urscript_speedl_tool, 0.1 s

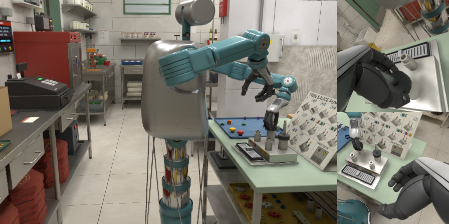R 302 194 1094, -35 83 43, 93 33 13, 40, tips 15 19 125, 21 74 125, 4 74 125. L 500 406 1416, 0 100 2, 75 -2 66, 46, tips 17 -15 125, 24 -76 125, 6 -76 125. Base. Camera 529, 0 23 97, 100 0 0

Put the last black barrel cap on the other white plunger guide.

speedl(in_tool([0.000, 0.000, 0.000, 0.00, 0.00, 0.00]), a=5) # right
rq_move(148) # right
set_thumb([0.000, 0.000, 0.000]) # right
set_index([0.000, 0.000, 0.000]) # right
set_middle([0.000, 0.000, 0.000]) # right
speedl(in_tool([-0.006, 0.003, 0.010, 0.01, -0.01, -0.57]), a=5) # left
rq_move(125) # left
set_thumb([0.000, 0.000, 0.000]) # left
set_index([0.001, -0.017, 0.001]) # left
set_middle([0.000, -0.017, 0.001]) # left
set_base([0.000, 0.000, 0.00])
